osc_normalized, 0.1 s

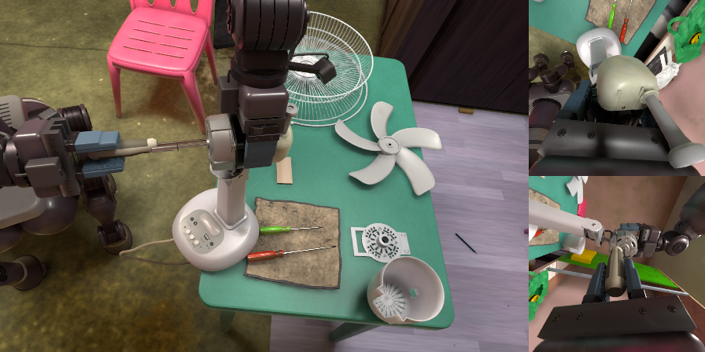R 468 332 1032, 22 97 -3, -44 13 89, 25. L 532 515 1053, 20 -12 -97, 96 -20 22, 74. Camera 788 368 1447, -42 30 -86, 43 90 10

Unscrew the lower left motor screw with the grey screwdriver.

[-0.001, 0.003, -0.006, 0.067, 0.332, -0.011, 1.00, 0.000, 0.000, 0.000, 0.000, 0.000, 0.000, -0.38]
